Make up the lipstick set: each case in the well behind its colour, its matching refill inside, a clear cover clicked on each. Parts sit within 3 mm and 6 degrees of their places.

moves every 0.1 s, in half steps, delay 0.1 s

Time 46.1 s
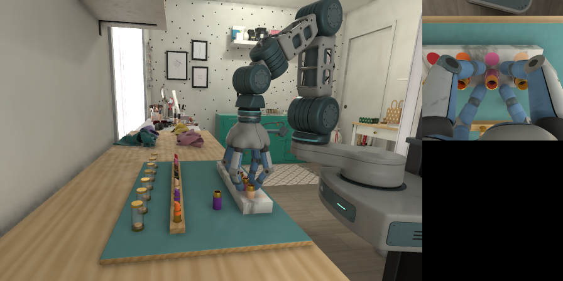C512 R525555389500600500442500419037t500472658i528500657m500528657r472500657e574446418

R489450492
R471448481
R448466462
R432492449
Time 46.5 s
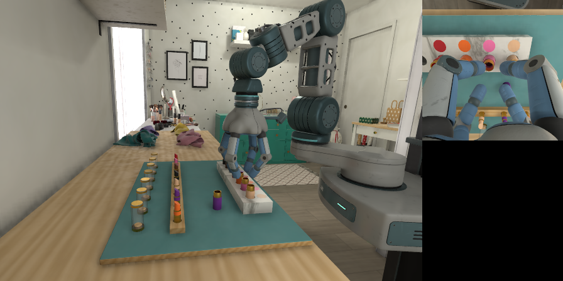C512 R519545385500600500442499419038t500472658i528500657m500528658r472500657e574446417

R430514449
R442524459
R460528473
R477524484
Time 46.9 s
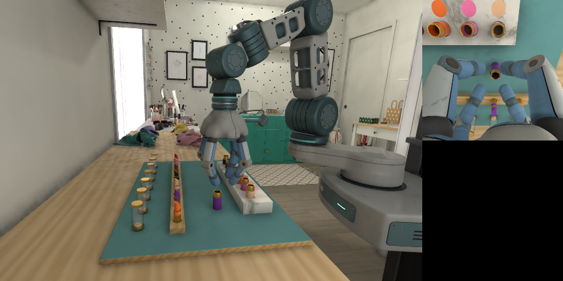C512 R508548376501600500442500419038t500472658i528500657m500528658r472500657e563448410

hold
R498504500
hold
hold
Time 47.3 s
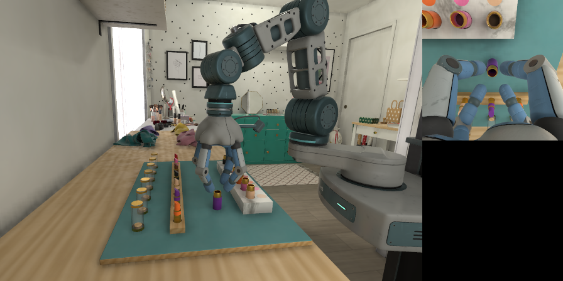C512 R506550375500600500442500419038t500472658i528500657m500528658r472500657e559449407

R502512500
R504524503
R504530503
R502530500t500506500i495500500m500495500r504500500
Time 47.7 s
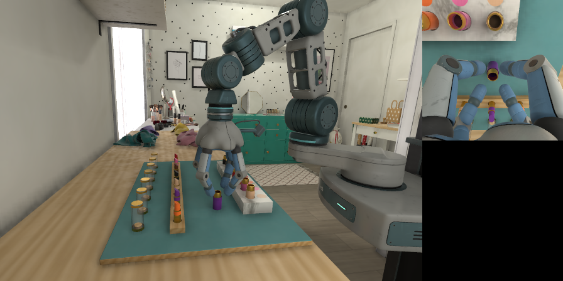C512 R506554376500600500441500419038t500472658i528500657m500528658r472500657e558449406

R500526500
R500522500t500506500m500495500
R500512500t500506500i495500500m500495500r504500500
Rt500506500i495500500m500495500r504500500
